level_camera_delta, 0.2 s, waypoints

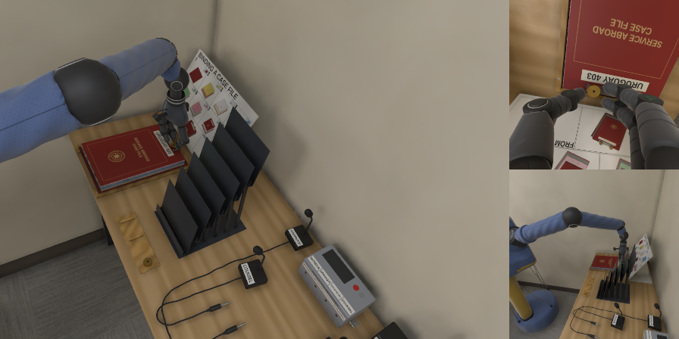R -126 941 955, -1 100 0, -65 -1 76, 29, tips 0 -26 177, 15 25 178, -15 24 178. Base. Camera 1014, 13 73 67, 98 -18 0

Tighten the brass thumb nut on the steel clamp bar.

R500500500501402500501t500500500i500500500m500500500 B500500500
